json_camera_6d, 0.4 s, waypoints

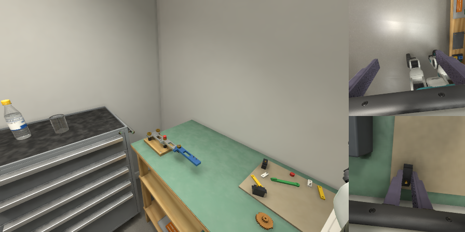R 731 354 454, 0 90 43, -62 -33 71, 19. L -343 192 160, 0 91 42, 77 -27 58, 128. Base. Head -40 25. Camera 561, 0 -91 -42
{"right": {"position": [0.731, 0.354, 0.454], "rotation": [-0.786, 0.263, -0.560, -0.619, -0.335, 0.711], "gripper": 0.019}, "left": {"position": [-0.343, 0.192, 0.160], "rotation": [-0.642, -0.325, 0.694, 0.767, -0.272, 0.582], "gripper": 0.128}, "base": [0.000, 0.000, 0.000], "head": [-0.696, 0.437]}

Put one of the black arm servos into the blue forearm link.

{"right": {"position": [0.731, 0.326, 0.441], "rotation": [-0.786, 0.263, -0.559, -0.618, -0.334, 0.711], "gripper": 0.000}, "left": {"position": [-0.343, 0.192, 0.160], "rotation": [-0.642, -0.325, 0.694, 0.767, -0.272, 0.582], "gripper": 0.128}, "base": [0.000, 0.000, 0.000], "head": [-0.695, 0.437]}
